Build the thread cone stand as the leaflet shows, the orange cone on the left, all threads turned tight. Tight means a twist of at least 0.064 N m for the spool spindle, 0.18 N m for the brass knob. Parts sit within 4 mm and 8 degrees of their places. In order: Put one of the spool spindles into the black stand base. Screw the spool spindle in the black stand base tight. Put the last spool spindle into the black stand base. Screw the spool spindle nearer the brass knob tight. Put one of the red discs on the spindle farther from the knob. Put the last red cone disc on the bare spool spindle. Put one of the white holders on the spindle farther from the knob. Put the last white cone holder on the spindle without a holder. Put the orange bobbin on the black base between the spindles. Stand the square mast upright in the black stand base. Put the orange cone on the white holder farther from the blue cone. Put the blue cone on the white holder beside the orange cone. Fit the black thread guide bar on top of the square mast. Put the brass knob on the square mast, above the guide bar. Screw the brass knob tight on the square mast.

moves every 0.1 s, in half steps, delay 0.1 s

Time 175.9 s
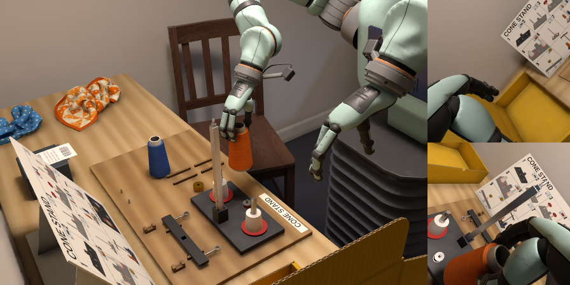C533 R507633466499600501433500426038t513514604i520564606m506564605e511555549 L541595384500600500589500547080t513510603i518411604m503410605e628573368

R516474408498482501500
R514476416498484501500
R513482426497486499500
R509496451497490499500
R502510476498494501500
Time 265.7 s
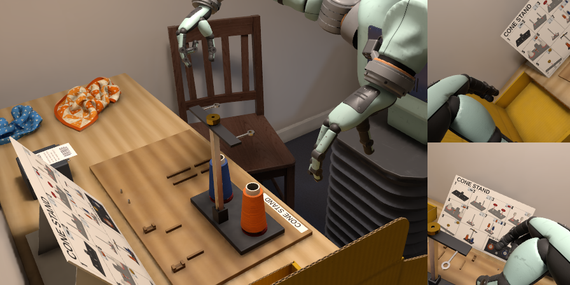C533 R487594482518591462410499455027t512512604i513566605m505537562e515570581 L541595384500600500589500547080t513510603i518411604m503410605e628573368

hold
hold
hold
hold
hold
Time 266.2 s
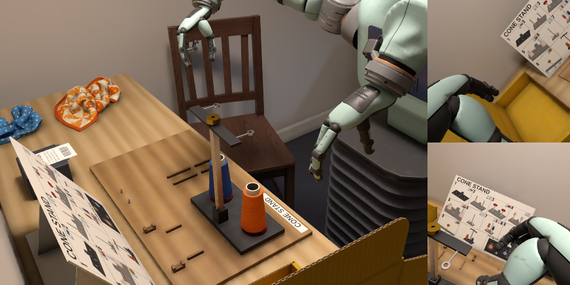C533 R487594482518591462410499455027t512512604i513566605m505537562e515570581 L541595384500600500589500547080t513510603i518411604m503410605e628573368

done
